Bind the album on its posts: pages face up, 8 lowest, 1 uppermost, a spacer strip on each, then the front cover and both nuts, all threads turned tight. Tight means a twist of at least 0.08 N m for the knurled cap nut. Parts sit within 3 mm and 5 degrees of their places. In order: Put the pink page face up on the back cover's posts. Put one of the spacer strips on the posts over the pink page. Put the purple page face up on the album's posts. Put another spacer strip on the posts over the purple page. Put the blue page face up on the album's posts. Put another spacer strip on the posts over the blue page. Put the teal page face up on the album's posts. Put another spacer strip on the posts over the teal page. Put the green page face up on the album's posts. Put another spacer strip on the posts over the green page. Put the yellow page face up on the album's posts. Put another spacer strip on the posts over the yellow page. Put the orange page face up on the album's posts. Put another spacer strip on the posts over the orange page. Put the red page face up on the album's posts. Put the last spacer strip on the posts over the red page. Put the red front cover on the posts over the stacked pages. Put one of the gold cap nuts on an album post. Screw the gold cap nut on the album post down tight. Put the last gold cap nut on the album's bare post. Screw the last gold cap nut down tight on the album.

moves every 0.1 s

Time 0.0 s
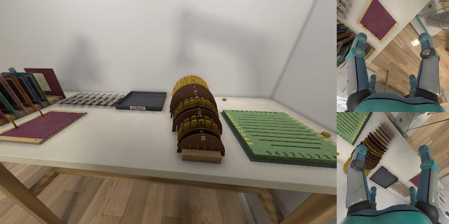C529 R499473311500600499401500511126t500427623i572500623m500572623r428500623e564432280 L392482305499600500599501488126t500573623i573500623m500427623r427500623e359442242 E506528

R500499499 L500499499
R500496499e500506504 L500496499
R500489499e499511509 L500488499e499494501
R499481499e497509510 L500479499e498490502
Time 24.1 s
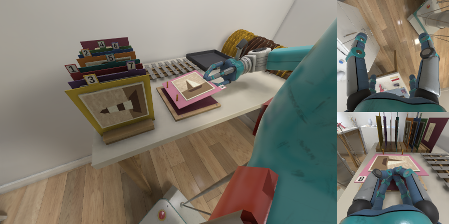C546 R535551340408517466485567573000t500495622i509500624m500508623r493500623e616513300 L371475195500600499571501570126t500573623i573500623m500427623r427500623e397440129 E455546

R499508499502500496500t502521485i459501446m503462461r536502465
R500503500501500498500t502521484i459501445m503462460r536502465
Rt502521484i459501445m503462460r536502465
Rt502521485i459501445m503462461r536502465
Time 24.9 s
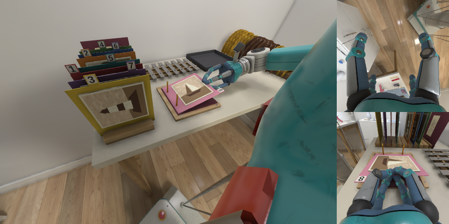C546 R535554340409523466489565575000t500495622i509500624m500508623r492500623e616512300 L371475195500600499571501570126t500573623i573500623m500427623r427500623e397440129 E455546

R499499499501500498500t500498500i503500500m500502500r498500500
R499499499501500498500t500497499i504500499m500503499r497500499
Rt500494500i507500500m500506500r494500500
Rt500482500i514500499m500516499r484500499
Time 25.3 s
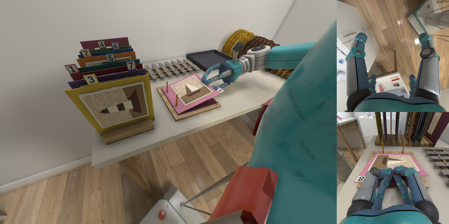C546 R534555339410526466491565575008t500491622i512500623m500512623r488500623e617511301 L371475195500600499571501570126t500573623i573500623m500427623r427500623e397440129 E455546

Rt500478501i515500500m500520499r483500500
Rt500487501i511500500m500513500r488500500
Rt500496501m500505501
hold
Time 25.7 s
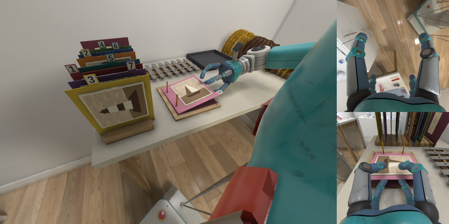C546 R534555339410526466491565575042t500473623i526500623m500528623r474500623e617511300 L371475195500600499571501570126t500573623i573500623m500427623r427500623e397440129 E455546

R502498501
R510497505502500496500m500499500
R518495509505500492500
R523491512507499487500
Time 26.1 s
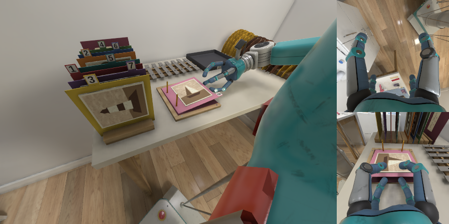C546 R538554341411533467495563578041t500473623i527500623m500527623r473500623e619508301 L371475195500600499571501570126t500573623i573500623m500427623r427500623e397440129 E455546

R524488514510497483500
R519486518513491484500
R512485521514485488500
R507485524515482491500e490477529
